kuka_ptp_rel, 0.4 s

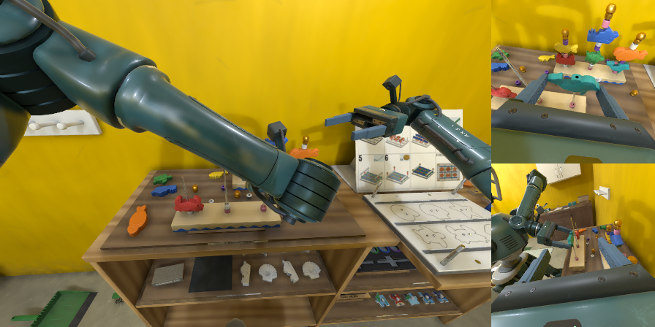R joints 81 52 -56 58 -26 99 -72, 510 -271 272, -14 98 -15, 99 14 0, 91. L joints 129 -5 -109 110 -114 86 114, 447 -69 179, 87 7 -49, 0 -99 -13, 93. Torso joints 278. Base. Camera 119 -5 409, 86 -4 -52, -5 -100 0

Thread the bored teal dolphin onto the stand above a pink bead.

R: PTP_REL {A1 -0.08, A2 0.03, A3 -0.01, A4 0.08, A5 -0.01, A6 -0.06, A7 -0.06}
L: PTP_REL {A1 -3.10, A2 -2.61, A3 -4.16, A4 0.68, A5 -3.53, A6 -0.76, A7 5.08}
L: GRIP(90.1)
